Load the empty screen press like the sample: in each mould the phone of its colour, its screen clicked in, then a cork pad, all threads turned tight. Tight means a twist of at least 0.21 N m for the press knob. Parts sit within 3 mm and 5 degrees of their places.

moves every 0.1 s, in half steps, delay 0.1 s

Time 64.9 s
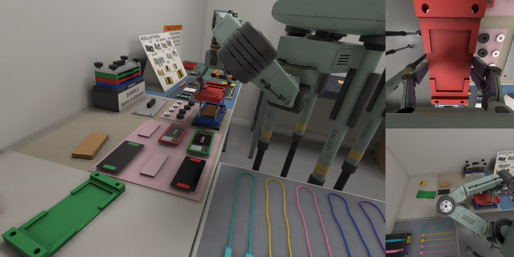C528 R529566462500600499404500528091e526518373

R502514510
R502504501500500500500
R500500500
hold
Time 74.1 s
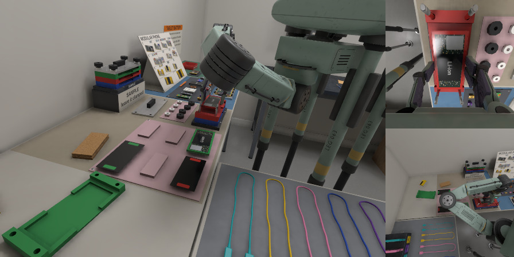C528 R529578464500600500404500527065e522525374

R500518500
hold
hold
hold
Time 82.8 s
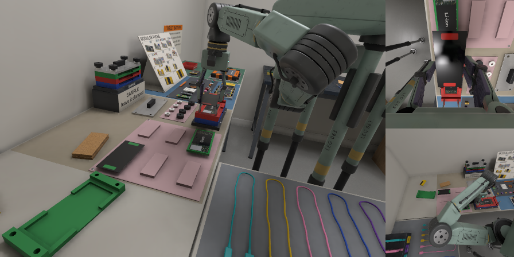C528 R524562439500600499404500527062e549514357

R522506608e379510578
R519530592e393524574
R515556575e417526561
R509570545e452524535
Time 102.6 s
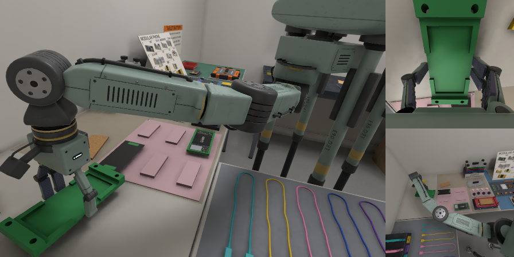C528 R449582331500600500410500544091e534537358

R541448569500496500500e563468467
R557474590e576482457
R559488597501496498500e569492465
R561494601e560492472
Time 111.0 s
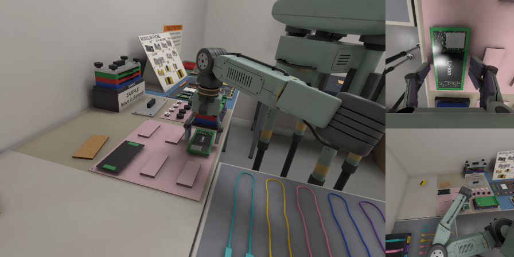C528 R518590406500600500402500522085e578539339

hold
R500500500500500500481
hold
hold
hold
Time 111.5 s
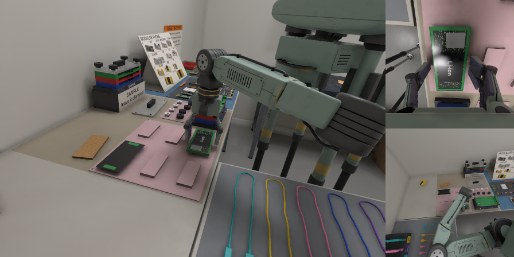C528 R518590406500600500402500522078e578539339

hold
hold
hold
R500500500500500500494
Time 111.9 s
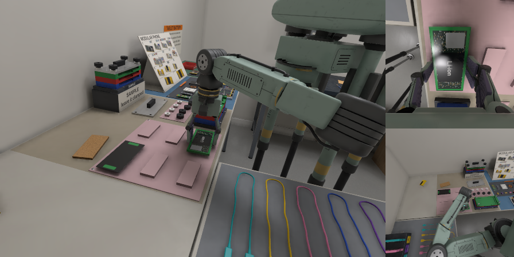C528 R518590406500600500402500522071e578539339

hold
hold
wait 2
R500478500
R500452500
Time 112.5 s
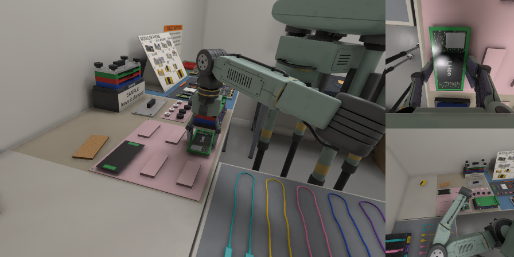C528 R518590406500600500402500522070e578538339

R500422503e499456510
R502404510e496444515
R506410536e476442519
R511432567500502500500e456442523
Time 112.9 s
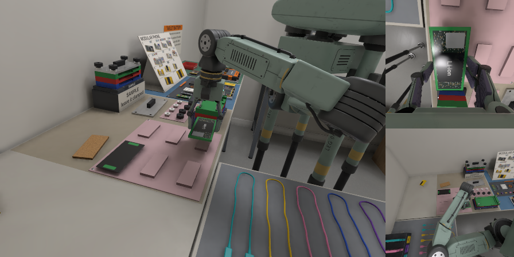C528 R518573408500600500402500522070e576528342

R517460591498504499500e442438532
R521480602e435442537
R522492610501504498500e412466538
R520498612503504500500e394486544
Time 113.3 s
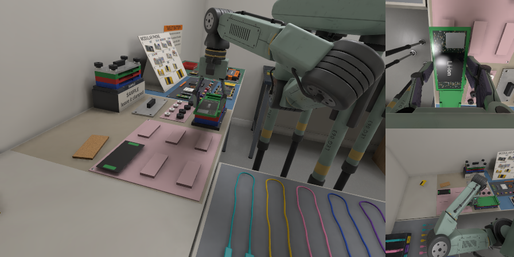C528 R522565427500600499403500523070e561516350

R520500609e382500552
R522502608503502500500e380504564
R522506608503504500500e375514580
R520514603e385514586
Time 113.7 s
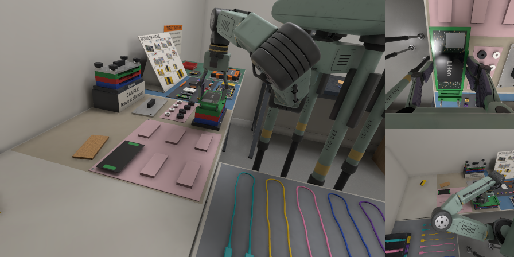C528 R527565450500600500403500526070e536516364

R515532575501502498500e422512565
R508548541e450526537
R503546515e463546513
R500536503e476542503
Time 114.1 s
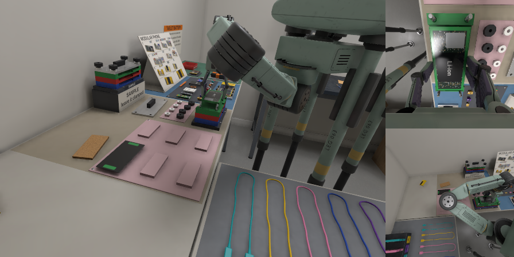C528 R530573464501600500404501527070e523522374

R500518500
R500506500
hold
hold
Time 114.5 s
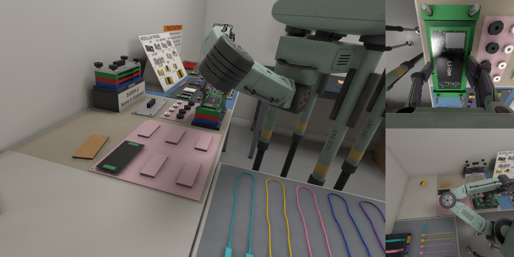C528 R530576464501600500404501527070e522524374

R500504500
R500510500
R500514500
R500512500
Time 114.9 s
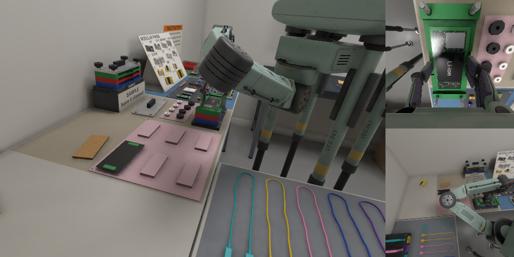C528 R529578464501600500404500527070e521525374

hold
R500502500
hold
hold
R500502500500500500510
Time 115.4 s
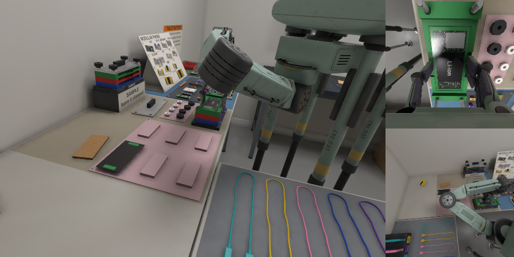C528 R529579464500600500404500527070e521525374

hold
hold
hold
hold
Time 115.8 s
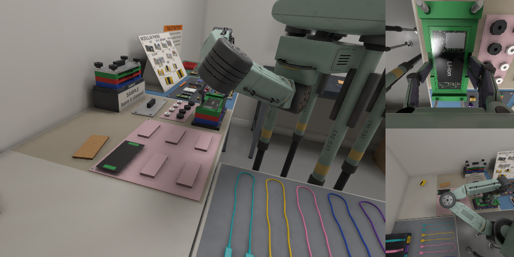C528 R529579464500600500404500527081e521525374

hold
R500478497
R494454492
R475444468
R453446441e539510454
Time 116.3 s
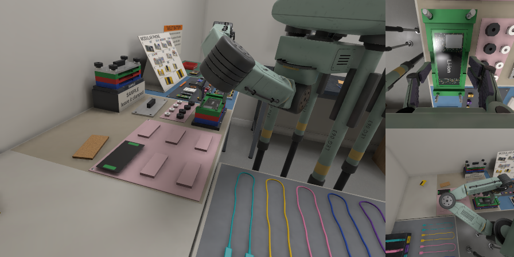C528 R527571461500600500404500527081e524525372

R438458424e551514443
R432470416e565498442
R429484414e567496446
R429498411e567490455
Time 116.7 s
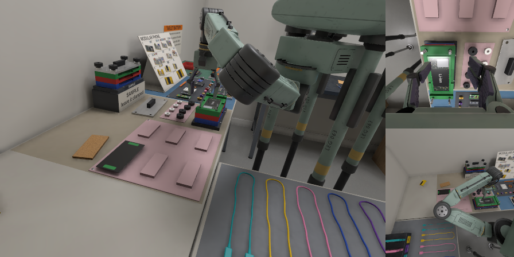C528 R513564444501600501404501527081e536526359

R429510414e554506462
R431518415e542514470
R431524415e542502475
R429526414e535502480
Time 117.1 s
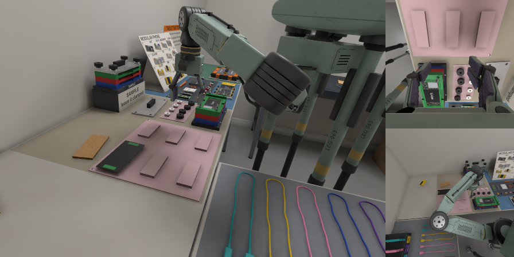C528 R498568426501600501404501527081e546527352

R431528415e523516483
R431530415e512526486
R431530415e506526490
R431528418e497526495
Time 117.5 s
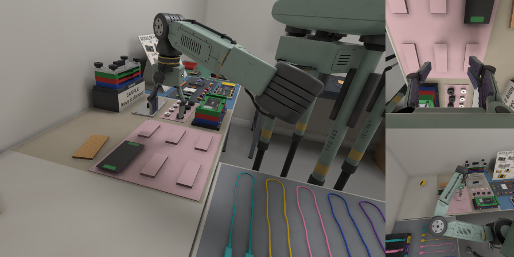C528 R484573408501600501404501527081e549532349

R431528418e497524495
R429530416e490520499
R431530415e487518502
R432528419e482518506
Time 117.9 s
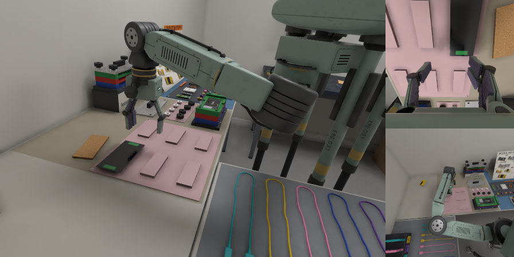C528 R469579391501600501404501527081e547536349

R444528434e481514507
R456526450
R472522471
R488518492
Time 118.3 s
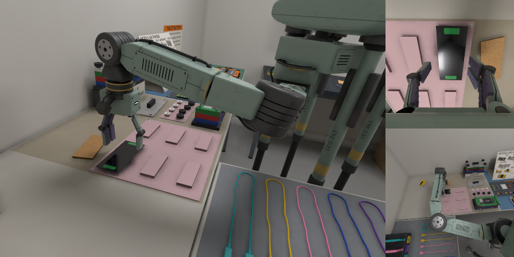C528 R460584380501600501404501527081e543539350

R497512500
hold
R500502500
hold
hold
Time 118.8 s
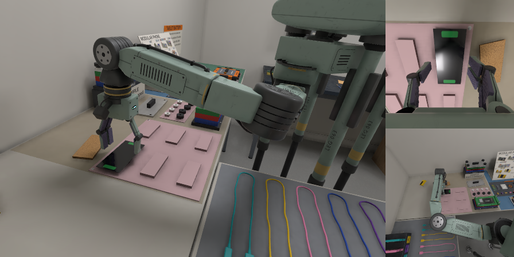C528 R459586380500600500404500527081e543540350

hold
R500512500
R502522501
R500524500
R500520500500502500500
